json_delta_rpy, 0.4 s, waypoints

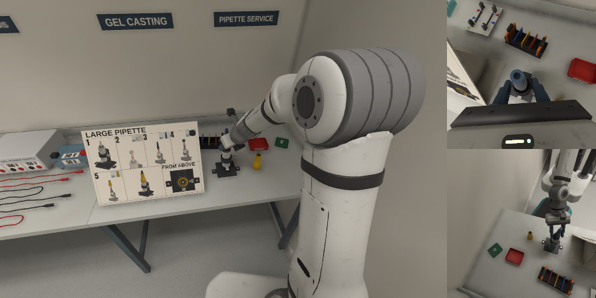R 588 209 157, 45 37 -81, 63 -77 0, 45. Camera 7 159 670, 73 8 -67, 11 -99 0

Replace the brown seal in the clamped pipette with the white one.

{"arm": {"position": {"x": -0.2, "y": -0.3, "z": 0.2}, "rotation": {"roll": 0.0, "pitch": 0.0, "yaw": 13.1}, "grip": 0.00}}
